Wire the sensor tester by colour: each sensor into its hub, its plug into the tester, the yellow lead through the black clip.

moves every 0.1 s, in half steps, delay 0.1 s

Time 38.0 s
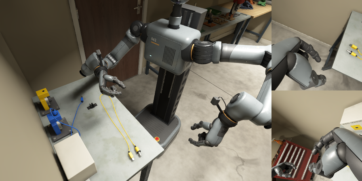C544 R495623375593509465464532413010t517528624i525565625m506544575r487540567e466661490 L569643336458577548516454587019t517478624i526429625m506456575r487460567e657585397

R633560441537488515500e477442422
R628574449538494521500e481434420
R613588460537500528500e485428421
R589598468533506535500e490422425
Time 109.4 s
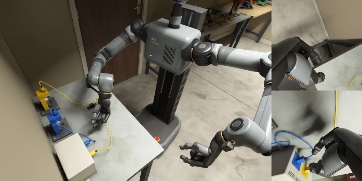C544 R460668364471526408523595520010t517528624i525565625m506544575r487541567e454645485 L555644318420544540478416549010t517472623i525436625m506456575r487460567e644584379

R465476568504468520500
R465476568504468520500
R465476568504470520500
R466476567505470518500
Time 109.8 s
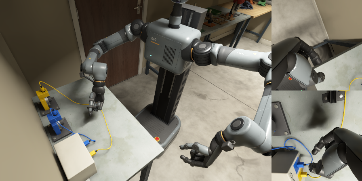C544 R453662379489526404503597526010t517528624i525565625m506544575r487541567e448639502 L555644318420544540478416549010t517472623i525436625m506456575r487460567e644584379

R465476568505470518500
R463476567504470520500
R465476565504470520500
R466476567502470518500
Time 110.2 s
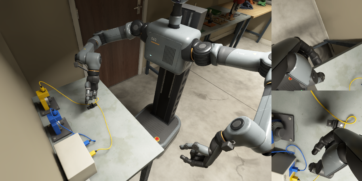C544 R446657394507529404483595527010t517528624i525565625m506544575r487541567e446630518 L555644318420544540478416549010t517472623i525436625m506456575r487460567e644584379

R466474567502468518500
R466474567504468520500
R467476562505470518500e516464553
R470480556504474517500
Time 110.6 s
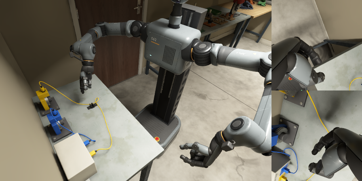C544 R440652409524533409464590524010t517528624i525565625m506544575r487541567e448620533 L555644318420544540478416549010t517472623i525436625m506456575r487460567e644584379

R476484543502480513500
R484490529502486510500
R492494514
R499498504500498500500
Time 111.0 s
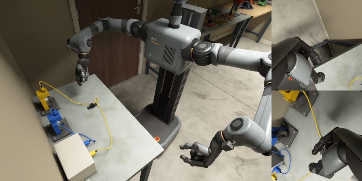C544 R435649419534538414452585519010t517528624i525565625m506544575r487541567e452614541 L555644318420544540478416549010t517472623i525436625m506456575r487460567e644584379

hold
L500500500
hold
Lt500504501i501494501
Lt500517502i502481503
